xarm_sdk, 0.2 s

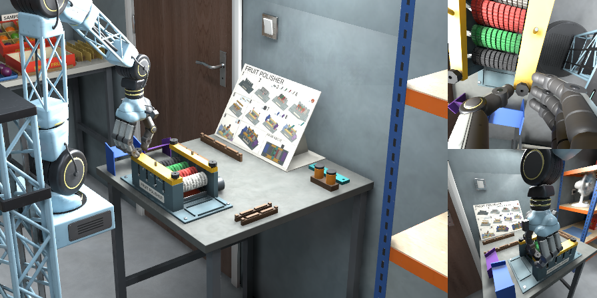R 404 115 142, 0 0 -100, -99 -11 0, 32, tips 0 -29 176, 30 26 178, 0 27 178, -30 26 178. Base. Camera -761 -1801 1104, 57 72 -40, 78 -62 0
arm.set_servo_cartesian([404.4, 115.5, 142.4, -180.0, 0.1, -83.5])
arm.set_gripper_position(181)
arm.move_thumb(0.0, -28.9, 176.1)
arm.move_index(30.3, 26.4, 177.7)
arm.move_middle(0.0, 26.8, 178.2)
arm.move_ring(-30.3, 26.3, 177.6)
base.move(0.0, 0.0, 0.0)

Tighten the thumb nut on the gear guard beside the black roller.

arm.set_servo_cartesian([406.6, 115.1, 142.3, -180.0, 0.1, -85.0])
arm.set_gripper_position(106)
arm.move_thumb(0.0, -20.9, 176.1)
arm.move_index(30.3, 19.4, 178.7)
arm.move_middle(0.0, 18.8, 178.2)
arm.move_ring(-30.3, 19.3, 178.6)
base.move(-0.1, 0.0, 0.0)
